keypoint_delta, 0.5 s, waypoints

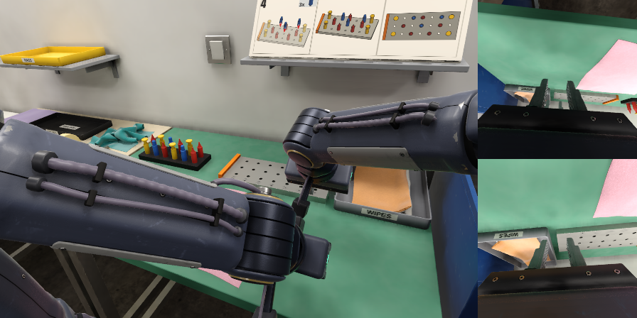R 149 375 506, 24 82 52, -90 0 43, 33. L 70 375 339, 29 76 58, -90 2 43, 33. Base. Camera 451, -3 49 87, 100 7 0

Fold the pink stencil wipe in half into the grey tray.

R490500496499502498499502498 L492501495496499501497501502 B500500500
